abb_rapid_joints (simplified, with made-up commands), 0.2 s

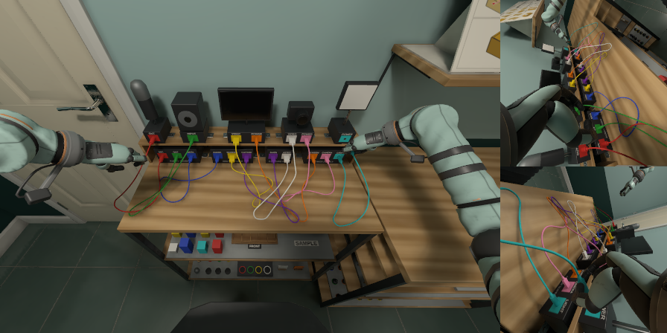R joints 42 52 -9 80 116 -96 -57, 575 -327 942, 43 0 -90, 0 100 0, 2, tips 15 28 90, 15 48 92, 5 38 53. L joints 103 106 -101 130 104 -36 -23, 440 293 1026, 40 17 -90, -37 93 1, 10, tips 14 -23 90, 15 -56 91, 6 -37 62. Torso joints 243. Base. Head 0 41. Camera 143 0 1366, 66 0 -75, 0 -100 0
T_ROB_R: MoveAbsJ [41.7,51.9,-8.6,80.1,116.1,-95.8,-56.8], v10, fine, tool0;
T_ROB_R: g_MoveTo 2.2;
T_ROB_R: Set_thumb [15.0,28.2,90.3];
T_ROB_R: Set_index [15.3,48.0,91.6];
T_ROB_R: Set_middle [5.4,38.1,52.8];
T_ROB_L: MoveAbsJ [103.2,106.1,-101.2,130.5,103.7,-35.9,-23.0], v10, fine, tool0;
T_ROB_L: g_MoveTo 10.5;
T_ROB_L: Set_thumb [14.4,-23.4,90.2];
T_ROB_L: Set_index [14.7,-56.2,91.3];
T_ROB_L: Set_middle [5.7,-36.7,62.3];
Set_torso [242.8];
Set_base [0.0,0.0,0.0];
Set_head [0.0,41.3];

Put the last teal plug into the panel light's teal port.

T_ROB_R: MoveAbsJ [45.0,50.2,-9.7,75.3,114.8,-95.9,-58.6], v100, fine, tool0;
T_ROB_R: g_MoveTo 0.0;
T_ROB_R: Set_thumb [15.6,34.1,87.5];
T_ROB_R: Set_index [16.4,42.2,88.6];
T_ROB_R: Set_middle [5.5,38.1,52.7];
T_ROB_L: MoveAbsJ [103.2,106.2,-101.2,130.6,103.7,-35.9,-23.0], v10, fine, tool0;
T_ROB_L: g_MoveTo 10.7;
T_ROB_L: Set_thumb [14.4,-23.3,90.2];
T_ROB_L: Set_index [14.6,-55.8,91.3];
T_ROB_L: Set_middle [5.7,-36.7,62.4];
Set_base [0.1,-0.1,0.0];
